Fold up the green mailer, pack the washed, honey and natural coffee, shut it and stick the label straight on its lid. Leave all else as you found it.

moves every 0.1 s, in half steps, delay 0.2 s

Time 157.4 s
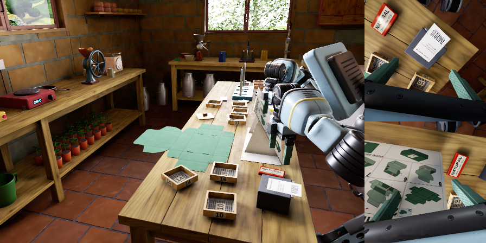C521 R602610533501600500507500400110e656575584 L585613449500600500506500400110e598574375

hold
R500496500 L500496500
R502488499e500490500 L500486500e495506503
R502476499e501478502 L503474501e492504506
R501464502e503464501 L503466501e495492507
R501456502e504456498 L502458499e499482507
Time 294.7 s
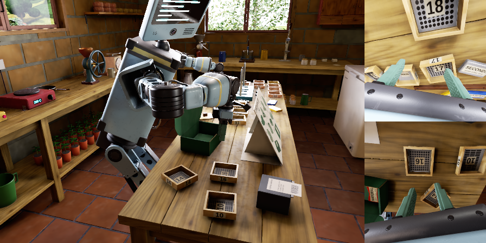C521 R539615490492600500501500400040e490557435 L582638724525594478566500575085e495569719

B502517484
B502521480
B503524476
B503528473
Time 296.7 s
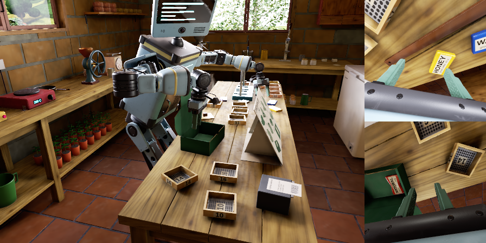C521 R515615523492600504459500409040e447557493 L653638716513594469592500540085e571569748

B501513486
B501510491
B501506495
hold
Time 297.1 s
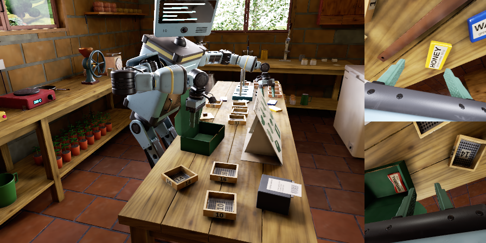C521 R513615526493600504455500411040e444557499 L659638713512594468593500536085e579569749

hold
hold
hold
hold
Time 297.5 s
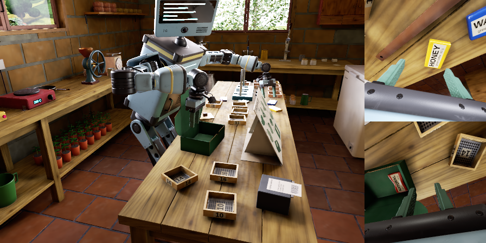C521 R513615526493600504455500411040e444557500 L660638713512594468594500535085e580569749

L512514497500498500500
L524528490500496500500
L538544486500494500500
L548556485500492500500
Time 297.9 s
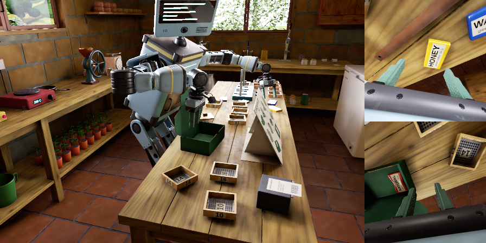C521 R513615526493600504455500411040e444557500 L662641712512594468593500537085e582570746

L540570487500494500500
L525572492500496500500
L510560497
L503540501
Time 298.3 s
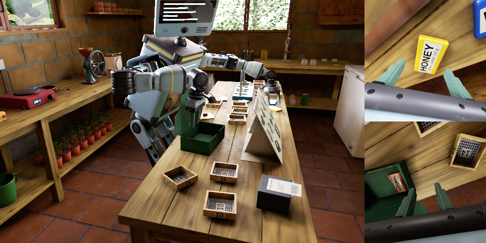C521 R513615526492600504455500411040e444557500 L670655710513594468591501541085e590579733

L501520502
hold
hold
L499500498502500499463
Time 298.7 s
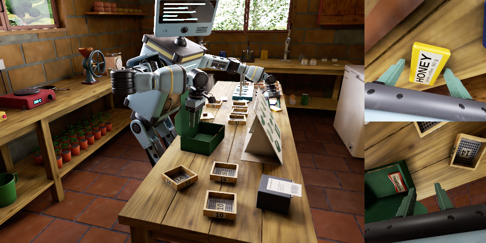C521 R513615526493600504455500411040e444557500 L671660710514594468591501541085e591582730

hold
hold
hold
hold
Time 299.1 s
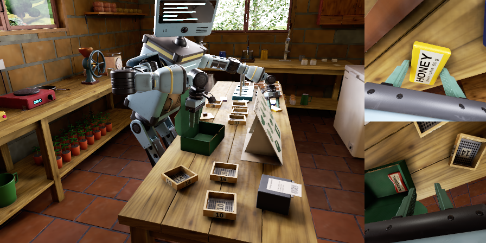C521 R513615526493600504455500411040e444557500 L671660709514594469591500541054e591582731

L500500500500500500497
hold
hold
hold
